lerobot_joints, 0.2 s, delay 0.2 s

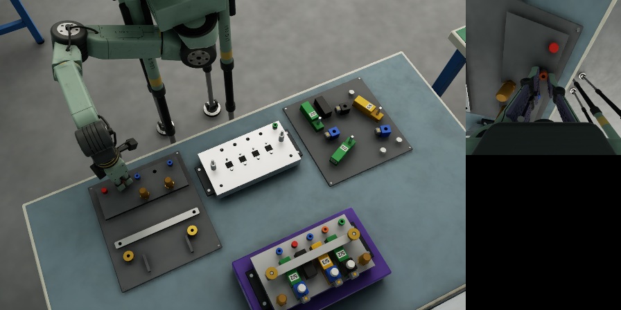R joints 108 104 -78 108 -73 97 -105, 507 -358 37, 0 0 -100, -95 -30 0, 14. Torso joints 573. Base. Camera 1079 -246 1149, -41 17 -90, 41 91 -2
{"j1.pos": 108.4, "j2.pos": 104.0, "j3.pos": -77.8, "j4.pos": 108.4, "j5.pos": -72.9, "j6.pos": 96.8, "j7.pos": -104.9, "grip.pos": 12, "t1.pos": 573.2, "forward.pos": 0.0, "left.pos": 0.0, "turn_left.pos": 0.0}

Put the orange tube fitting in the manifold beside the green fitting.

{"j1.pos": 108.2, "j2.pos": 105.1, "j3.pos": -76.2, "j4.pos": 107.3, "j5.pos": -71.4, "j6.pos": 98.1, "j7.pos": -105.2, "grip.pos": 0, "t1.pos": 573.2, "forward.pos": -0.1, "left.pos": 0.0, "turn_left.pos": 0.0}
